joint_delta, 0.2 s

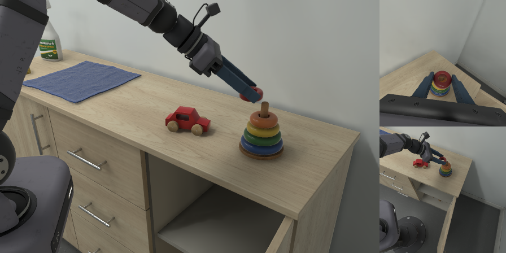R joints -47 25 95 -62 45 -85, 566 293 966, 76 -10 -65, -13 -99 0, 56. Torso joints 695. Camera 331 -489 1306, 9 87 -48, 99 -11 -1

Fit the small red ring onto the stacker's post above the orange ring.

R524534442513502466490
